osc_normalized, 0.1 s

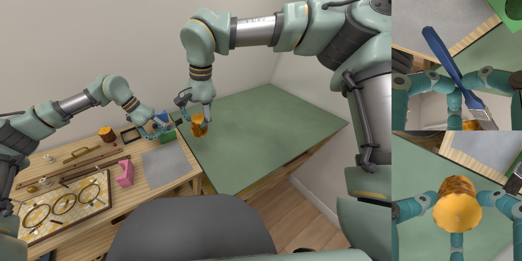R 457 -39 251, 0 0 -100, 94 33 0, 56, tips 0 -33 146, 29 18 146, -35 20 146. L 496 112 144, -10 -53 -84, 99 6 -16, 8, tips 0 15 131, 7 -7 131, -7 -7 131. Base. Head -4 45. Camera 108 -4 547, 70 -5 -71, -6 -100 0

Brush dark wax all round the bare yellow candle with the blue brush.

[0.000, 0.000, 0.000, 0.000, 0.000, 0.000, 0.42, 0.000, 0.000, 0.000, 0.000, 0.000, 0.000, 0.000, 0.000, 0.000, -0.023, -0.027, -0.003, -0.033, -0.053, -0.076, 1.00, 0.000, 0.000, 0.000, 0.000, 0.000, 0.000, 0.000, 0.000, 0.000, 0.000, 0.000, 0.000, 0.000, 0.000]
